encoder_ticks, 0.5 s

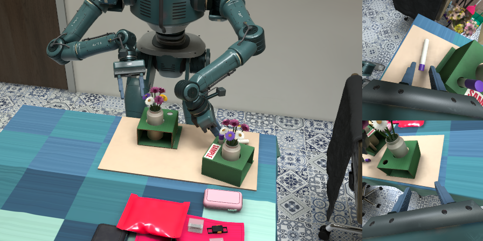R joints 39 34 -63 135 16 -88 -124, 412 -57 77, 66 25 -71, 35 -94 0, 60. L joints 85 25 -103 68 -108 103 146, 538 270 41, -11 55 -83, 98 20 0, 34. Torso joints 333. Camera 1734 291 962, -80 -10 -59, -15 99 3
2496,2434,1328,3579,2233,1044,634,60,3017,2327,873,2820,823,3218,3708,34,333

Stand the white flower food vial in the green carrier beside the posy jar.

2496,2434,1328,3579,2233,1044,634,60,2990,2328,864,2804,809,3187,3707,34,333
